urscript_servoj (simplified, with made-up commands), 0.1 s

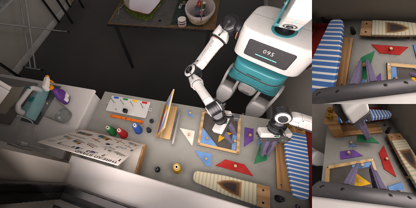R joints 54 11 -55 85 -107 81 -39, 465 91 77, -7 57 -82, 99 12 0, 41. L joints 69 51 -82 127 -131 101 110, 440 256 76, 37 28 -89, 61 -79 1, 14. Torso joints 353. Base. Camera 848 33 1013, -27 -40 -88, -65 75 -14
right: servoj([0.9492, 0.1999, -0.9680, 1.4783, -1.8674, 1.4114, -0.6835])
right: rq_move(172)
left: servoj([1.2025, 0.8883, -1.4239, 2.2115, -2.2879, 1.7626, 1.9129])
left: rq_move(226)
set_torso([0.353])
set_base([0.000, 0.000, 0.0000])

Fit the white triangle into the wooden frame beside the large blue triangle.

right: servoj([0.9097, 0.2894, -0.9442, 1.5913, -1.9261, 1.3803, -0.5279])
right: rq_move(161)
left: servoj([1.2056, 0.8196, -1.4545, 2.2792, -2.3120, 1.7670, 1.8752])
left: rq_move(241)
set_base([0.000, 0.000, -0.0002])
